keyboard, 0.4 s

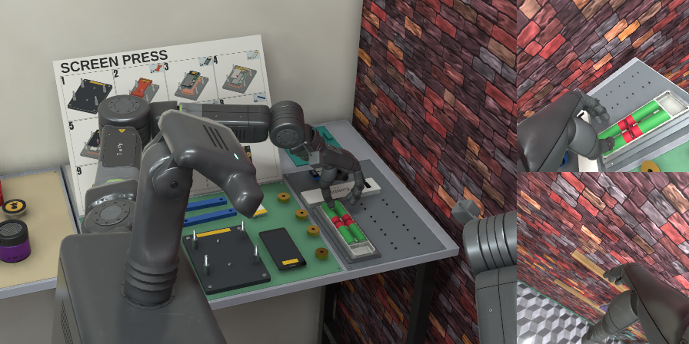R 379 775 792, 0 100 0, 94 0 34, 96, tips 15 -12 123, 21 106 124, 4 106 125, -13 107 122, -28 104 102. L 184 967 1382, 8 100 0, -94 8 -32, 28, tips 15 -24 125, 24 -67 126, 6 -68 126, -10 -41 58, -22 -41 52. Base. Camera 1017, 1 55 84, 100 -1 0

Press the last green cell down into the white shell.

L> d3 f14 j1 z5 ring 0 0 3 little 1 2 5
